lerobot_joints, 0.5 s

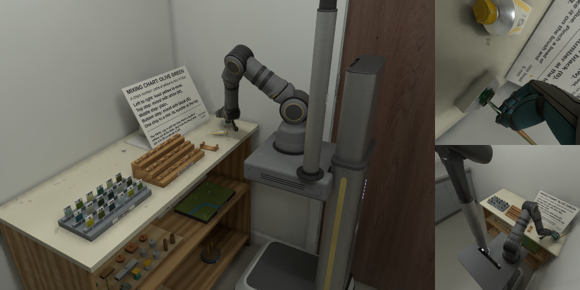R joints -14 47 -30 121 38 -45 -78, 487 -249 858, 6 -95 -31, 98 11 -14, 4, tips 13 30 105, 17 46 106, 4 48 105. Torso joints 536. Base. Camera -331 1160 1535, 47 -75 -46, -86 -52 -3
{"j1.pos": -13.9, "j2.pos": 47.4, "j3.pos": -30.1, "j4.pos": 120.7, "j5.pos": 38.1, "j6.pos": -44.8, "j7.pos": -77.7, "grip.pos": 6, "thumb_x.pos": 12.9, "thumb_y.pos": 30.2, "thumb_z.pos": 104.8, "index_x.pos": 17.2, "index_y.pos": 46.3, "index_z.pos": 105.9, "middle_x.pos": 4.1, "middle_y.pos": 48.4, "middle_z.pos": 105.2, "t1.pos": 535.5, "forward.pos": 0.0, "left.pos": 0.0, "turn_left.pos": 0.0}

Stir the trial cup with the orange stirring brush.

{"j1.pos": -15.2, "j2.pos": 47.3, "j3.pos": -30.0, "j4.pos": 121.1, "j5.pos": 39.9, "j6.pos": -44.9, "j7.pos": -78.6, "grip.pos": 0, "thumb_x.pos": 14.2, "thumb_y.pos": 38.3, "thumb_z.pos": 102.6, "index_x.pos": 17.2, "index_y.pos": 39.4, "index_z.pos": 103.2, "middle_x.pos": 4.1, "middle_y.pos": 46.2, "middle_z.pos": 104.4, "t1.pos": 535.5, "forward.pos": 0.1, "left.pos": 0.0, "turn_left.pos": 0.0}
